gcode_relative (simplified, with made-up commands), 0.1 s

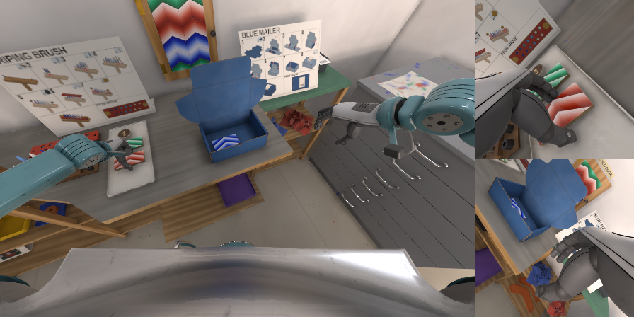R 441 -267 189, 18 0 -98, 75 64 14, 56, tips 15 11 124, 22 82 126, 4 82 125. L 460 425 18, 0 0 -100, -92 -40 0, 67, tips 15 -6 124, 21 -88 125, 4 -88 125. Base. Head 0 57. Camera 127 0 540, 54 0 -84, 0 -100 0

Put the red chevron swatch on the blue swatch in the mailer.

T2 G91 G1 X0.0 Y0.0 Z0.0 A0.0 B0.0 C0.0 S65.5
T2 M100 (thumb) 0.0 -3.7 0.0
T2 M100 (index) 0.1 2.8 0.1
T2 M100 (middle) -0.3 3.0 -0.1
